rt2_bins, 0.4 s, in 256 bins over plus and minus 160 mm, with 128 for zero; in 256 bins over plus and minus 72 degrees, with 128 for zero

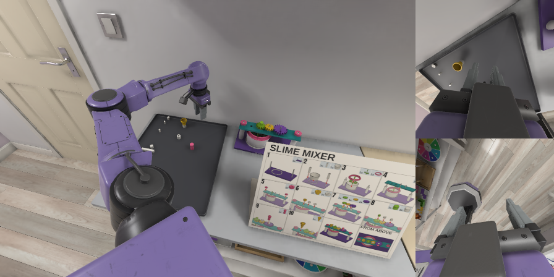R 347 -376 240, 0 0 -100, 0 -100 0, 94. L 413 644 123, 6 6 -100, 10 -99 -5, 31. Base. Head 58 46. Camera 93 68 647, 37 59 -72, 85 -53 0

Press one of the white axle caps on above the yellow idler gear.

0 128 128 128 128 128 128 0 90 185 114 127 124 157 171 128 128 128 128 128
